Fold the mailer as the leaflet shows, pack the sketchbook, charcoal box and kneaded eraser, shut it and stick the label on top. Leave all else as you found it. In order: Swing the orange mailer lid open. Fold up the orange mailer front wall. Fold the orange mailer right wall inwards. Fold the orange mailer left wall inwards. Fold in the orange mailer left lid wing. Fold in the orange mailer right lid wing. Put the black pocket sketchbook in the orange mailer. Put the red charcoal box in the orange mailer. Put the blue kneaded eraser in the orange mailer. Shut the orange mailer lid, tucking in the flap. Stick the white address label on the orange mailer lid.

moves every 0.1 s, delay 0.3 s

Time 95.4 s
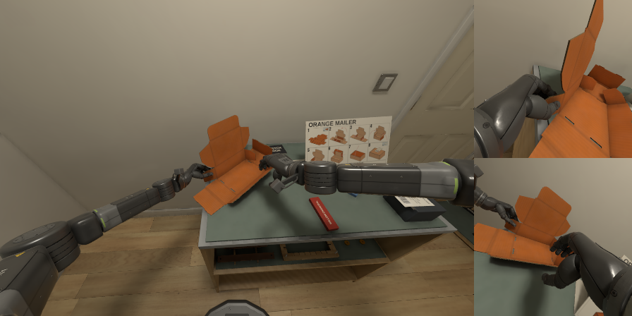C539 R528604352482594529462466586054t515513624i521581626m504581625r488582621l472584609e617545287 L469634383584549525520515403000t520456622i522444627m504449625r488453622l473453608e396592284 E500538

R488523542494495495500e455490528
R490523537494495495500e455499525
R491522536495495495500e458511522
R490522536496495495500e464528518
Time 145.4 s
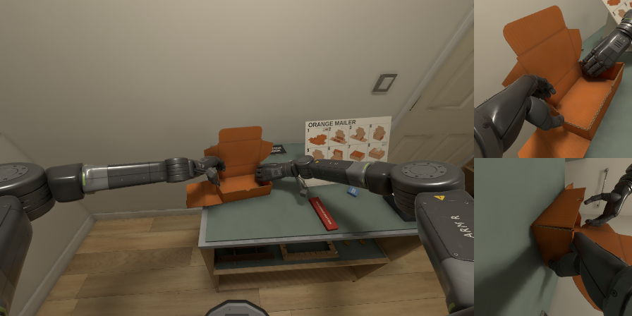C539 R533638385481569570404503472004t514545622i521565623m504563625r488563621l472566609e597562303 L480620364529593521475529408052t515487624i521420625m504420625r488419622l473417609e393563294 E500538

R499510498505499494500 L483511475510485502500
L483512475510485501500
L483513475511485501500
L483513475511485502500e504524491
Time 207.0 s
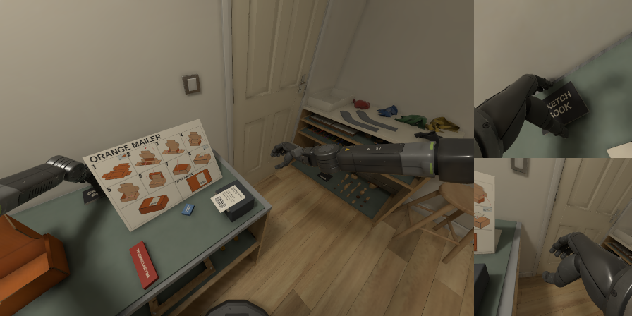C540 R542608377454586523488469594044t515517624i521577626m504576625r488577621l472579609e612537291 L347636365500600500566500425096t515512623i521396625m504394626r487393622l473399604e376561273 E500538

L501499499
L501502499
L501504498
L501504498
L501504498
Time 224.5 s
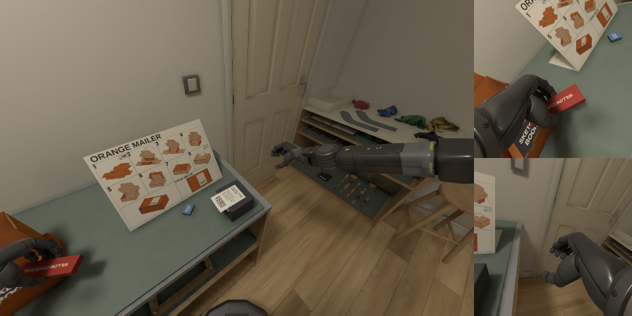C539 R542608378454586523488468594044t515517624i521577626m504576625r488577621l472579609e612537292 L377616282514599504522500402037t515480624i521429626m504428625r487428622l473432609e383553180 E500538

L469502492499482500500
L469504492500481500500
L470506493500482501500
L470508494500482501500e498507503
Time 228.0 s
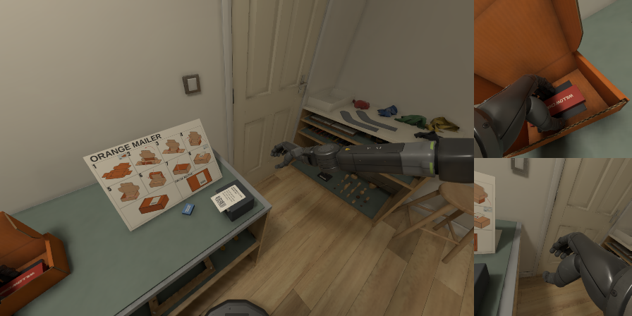C539 R542607378454586523488468594044t515517624i521577626m504576625r488577621l472579609e612537292 L344637276510599511574500433064t515493625i521414626m504413625r487414622l473412609e380563184 E500538

L506474495
L507473495e507491490
L510474497500501500500e507494491
L524481505499505501500e504497495
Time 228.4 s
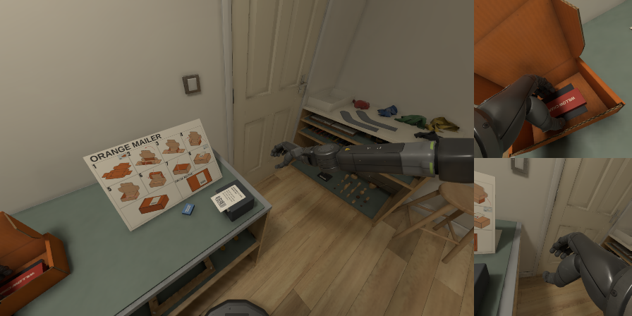C539 R542607378454586523488468594044t515517624i521577626m504576625r488577621l472579609e612537292 L345629276510599511574500433064t515493625i521414626m504414625r487414622l473412609e382558181 E500538

L540488514499510502500e500499501
L548494522499512503500e495502506
L549499526499513503500e489502514
L547501529499513503500e484504522
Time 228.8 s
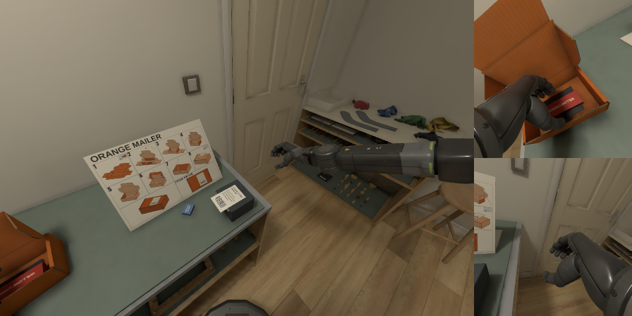C539 R542608378454586523488468594044t515517624i521577626m504576625r488577621l472579609e612537292 L353620276509599510570501429064t515493625i521414626m504414625r487414622l473412609e384557179 E500538

L546502529499512502500e482506526
L545503529499512502500
L545503529499512503500
L546503529499512503500
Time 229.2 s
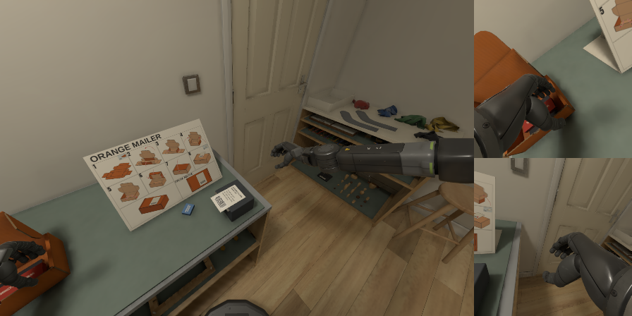C539 R542608378454586523488468594044t515517624i521577626m504576625r488577621l472579609e611537292 L370620286506600507557502418064t515493625i521414626m504414625r487414622l473412609e379558184 E500538

L546504529499512502500
L545504529499512502500
L545505529500512503500
L546505530500513503500
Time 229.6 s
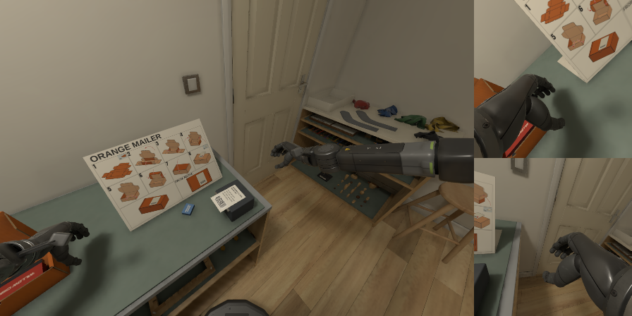C539 R542607378454586523488468594044t515517624i521577626m504576625r488577621l472579609e612537292 L393621300503600504539503408064t515493625i521414626m504414625r487414622l473412609e368558207 E500538

L545505529499512502500
L545506529499512502500
L545506529499512503500e510490570
L545506529499512503500e517490568
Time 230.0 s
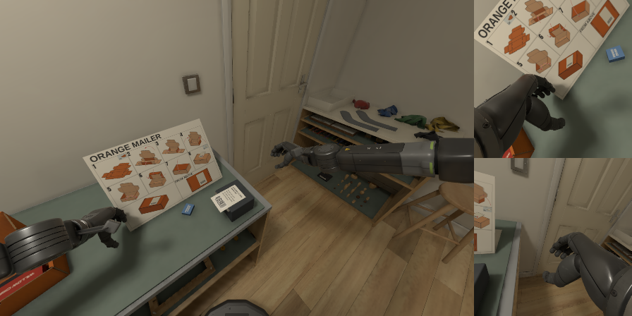C539 R542608378454586523488468594044t515517624i521577626m504576625r488577621l472579609e612537292 L409624311500600504524503403064t515493625i521414626m504414625r487414622l473412609e364556228 E500538

L545506529500513503500e523491564
L544509528500513502500
L543510528500512502500
L541514526499512502500
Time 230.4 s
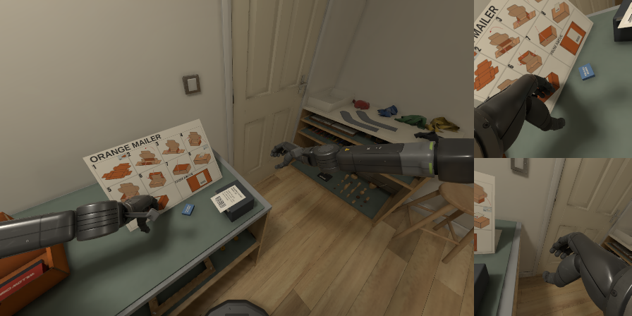C539 R542608378454586523488468594044t515517624i521577626m504576625r488577621l472579609e612537292 L429627324496600502506502400064t515493625i521414626m504414625r487414622l473412609e368552259 E500538

L538517523499512502500e532503541
L523512513500507502500e520503524
L507503504e506502507
hold
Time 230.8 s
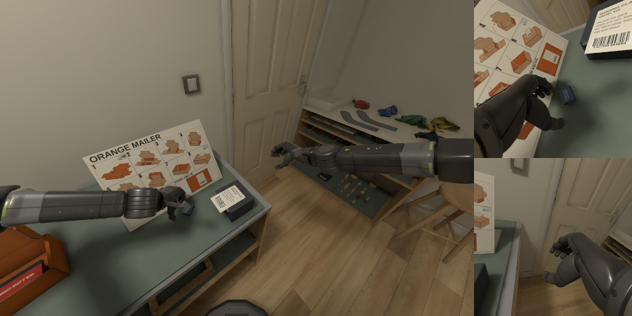C540 R542608378454586523488469594044t515517624i521577626m504576625r488577621l472579609e611537291 L447632336493600501487500401064t515493625i521414626m504414625r487414622l473412609e380552282 E500538

hold
hold
hold
hold
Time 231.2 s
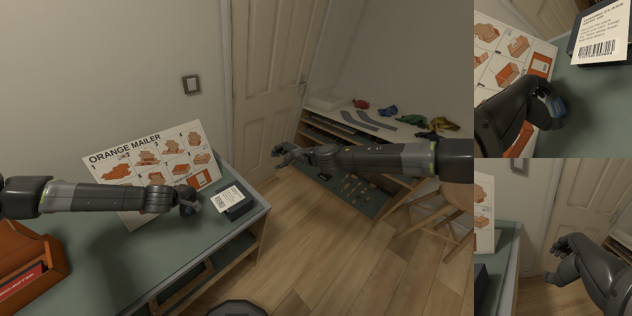C540 R542608377454586523488469594044t515517624i521577626m504576625r488577621l472579609e611537291 L453636340491600502481500402064t515493625i521414626m504414625r487414622l473412609e386553288 E500538

L499499498
L499499498
hold
hold
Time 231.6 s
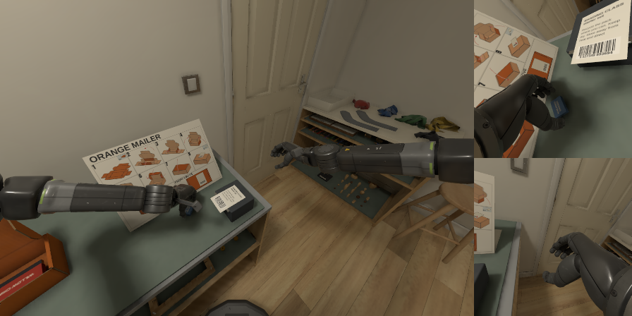C540 R542608377454586523488469594044t515517624i521577626m504576625r488577621l472579609e611537291 L453636340491600502481500402064t515493625i521414626m504414625r487414622l473412609e385553287 E500538

L500506498t500498500i500501500m500503500r500503500l500503500
L500511497500501500500t500492500i500506500m500508500r500508500l500509500
L500511498t500489500i500510500m500512500r500512500l500512500
L500508499t500489500i500510500m500512500r500512500l500512500
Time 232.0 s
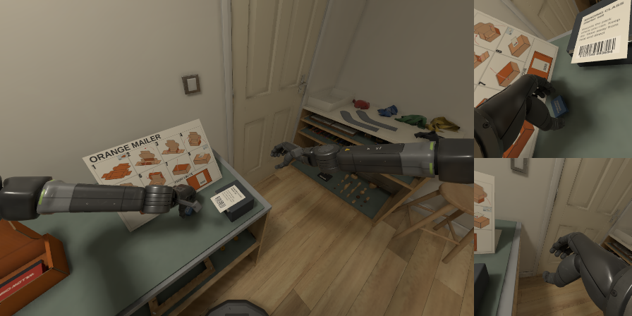C540 R542608377454586523488469594044t515517624i521577626m504576625r488577621l472579609e611537291 L453636340491600502481500402064t515493625i521414626m504414625r487414622l473412609e385553288 E500538

L500504499t500494500i500504500m500501500r500505500l500504500
Li500502499m500500499r500503500l500502500
Lt501493499i500503499m500501499
hold
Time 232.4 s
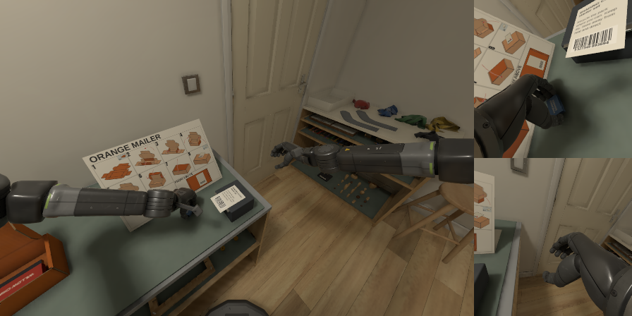C540 R542608377454586523488469594044t515517624i521577626m504576625r488577621l472579609e611537291 L453640339491600502480500402044t515483625i521424626m504425626r487426622l473424609e386556288 E500538

Lt501492499i500506500m500504500r500502499l500503500
hold
Li500506499l500503500
Lt500492499i500505499
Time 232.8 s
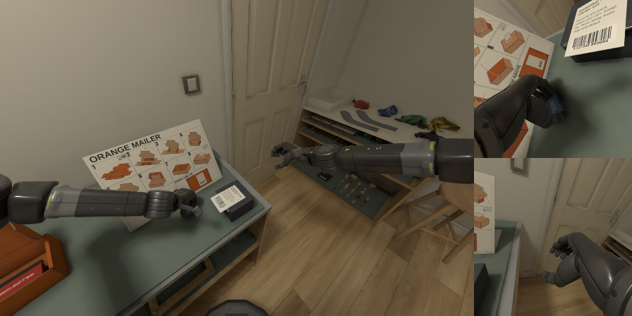C540 R542608377454586523488469594044t515517624i521577626m504576625r488577621l472579609e611537291 L453641339491600502480500402041t515482625i521425626m504425625r487427622l473428609e386556288 E500538

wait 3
L500496499
L500491498
L501483497
L499479495500499500500e496488496
L482485490500495500500e485489484
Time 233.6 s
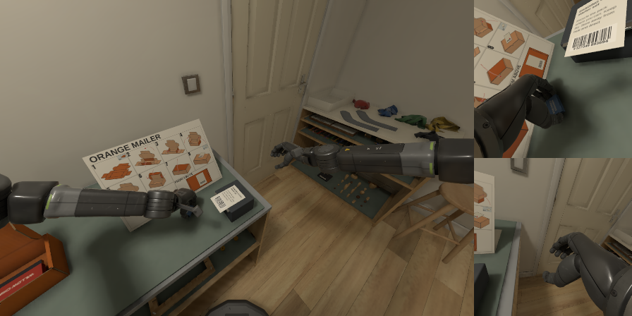C540 R542608377454586523488469594044t515517624i521577626m504576625r488577621l472579609e611537291 L453640339491600502480500402041t515482625i521426626m504426625r487428621l473430609e386556288 E500538

L462492484500490500500e476496470
L453494479500488500500e471499460
L452493476500487500500e471499455
L454493474500487500500e475500453
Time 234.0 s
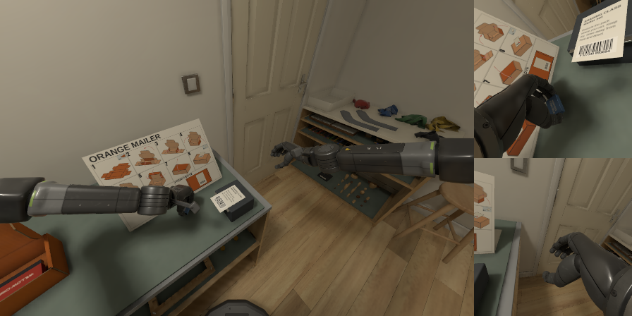C540 R542608377454586523488469594044t515517624i521577626m504576625r488577621l472579609e611537291 L447633336491600501485500401041t515482625i521426626m504426625r487428621l473430609e379552280 E500538

L456491474500488500500e478505448
L456490473500488500500e480507442
L456491471500488500500
L457490471500488501500
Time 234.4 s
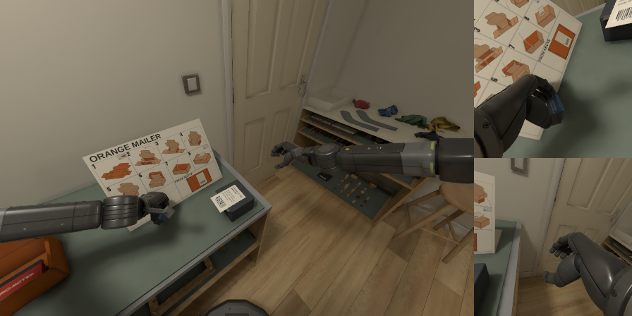C540 R542608377454586523488469594044t515517624i521577626m504576625r488577621l472579609e612537291 L427631326492600500504500400041t515482625i521426626m504426625r487428621l473430609e368552259 E500538

L457489471500487501500
L458489471499488500500
L459489471499488500500t499491498m500504499r501500501
L458489470500487500500
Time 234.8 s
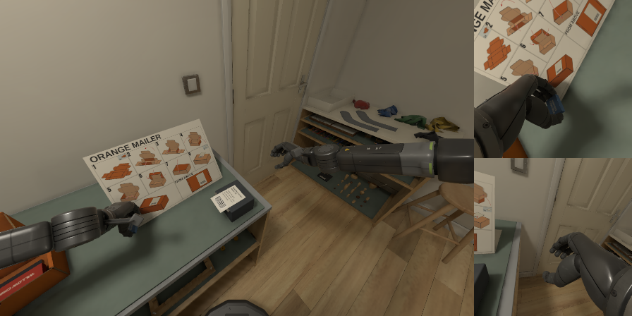C539 R542608378454586523488469594044t515517624i521577626m504576625r488577621l472579609e612537292 L408627313492600499522501403041t515482625i521426626m504426625r487428621l473430609e364555233 E500538

L459489470500488500500e513507446
L459490470500488501500e515508451
L458491470500488501500t501491499r500502499
L458492471499488500500
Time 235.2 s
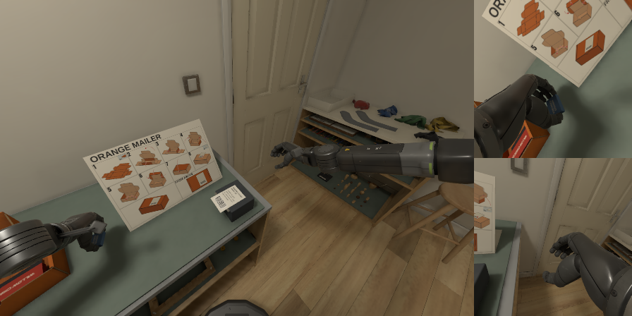C539 R542608378454586523488468594044t515517624i521577626m504576625r488577621l472579609e612537292 L389622300493600497540500409041t514482624i521426626m504426625r488428622l473430609e368558208 E500538

L457494471499487500500
L456496473500487500500r499500500e516501473
L456499474500488500500e514502479
L454503478500488501500e509501487
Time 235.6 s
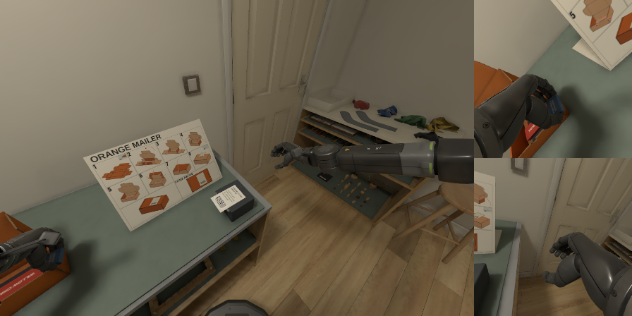C539 R542608378454586523488468594044t515517624i521577626m504576625r488577621l472579609e612537292 L371619287493600495556500417041t515482624i521426625m504426625r488429621l473430609e375558191 E500538

L457508482500489501500e504500495
L472515491500493500500e500504501
L488520500
L496523505
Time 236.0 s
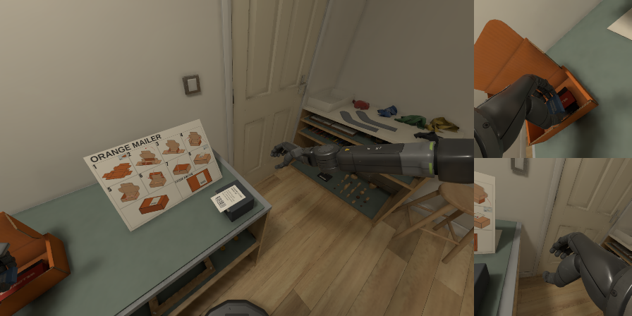C539 R542608378454586523488468594044t515517624i521577626m504576625r488577621l472579609e612537292 L351620277494600494571500429041t515482624i521426625m504426625r487429621l473430609e380559184 E500538

L497522505
L499517504
L500511502
L501505501
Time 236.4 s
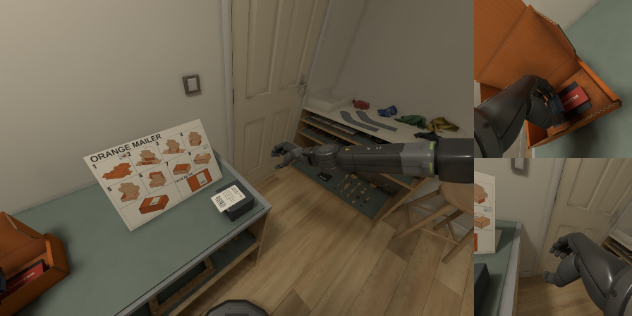C539 R542608378454586523488468594044t515517624i521577626m504576625r488577621l472579609e612537292 L345629276495600494574500432041t515482624i521426625m504426625r487429621l473430609e378561187 E500538

hold
hold
R509503484499501495500 L501500500t500493499i500503499m500503499r501500500
R517506467499502490500 Lt500498500i500501500m500501500r501500500
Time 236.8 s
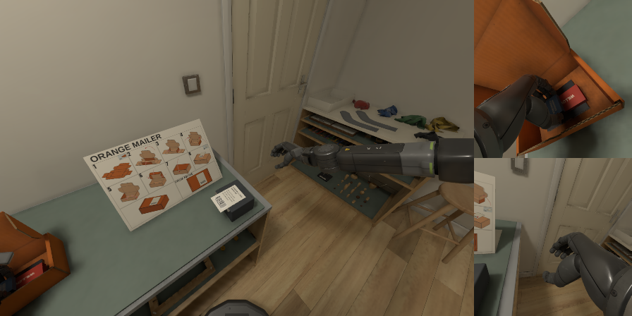C539 R542608378454586523488468594044t515517624i521577626m504576625r488577621l472579609e612537292 L344633277494600494574500432041t515482624i521426625m504426625r487428621l473430609e377561188 E500538

R520506460499502489500e517487478 Lt500501500i500499500m500499500r500499500l500499500
R520507460499501489500e519496477 Lt500501500i500498500m500498500l500498500
R520508460498501488500e520498475 Lt500502500i500498500m500498500r499498500l500497500
R520508461498502488500e521505474 L501498501t500502500i500497500m500497500r500497500l500497500
